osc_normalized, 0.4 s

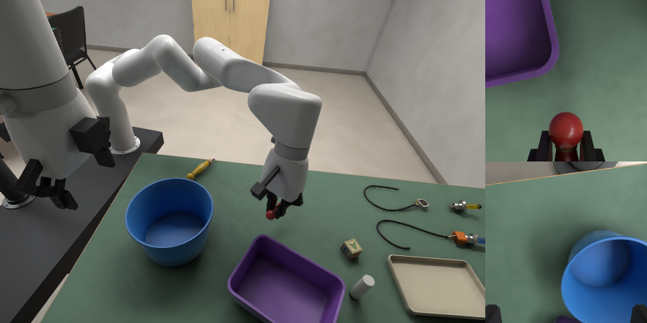R 370 -128 293, 0 0 -100, 0 100 0, 89. L 698 45 112, -2 -26 -96, -83 54 -13, 21. Camera 660 -352 604, -11 73 -67, 98 20 7

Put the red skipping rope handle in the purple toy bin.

[0.000, 0.000, 0.000, 0.000, 0.000, 0.000, -1.00, 0.011, -0.292, 0.131, -0.156, 0.048, 0.406, 0.97]
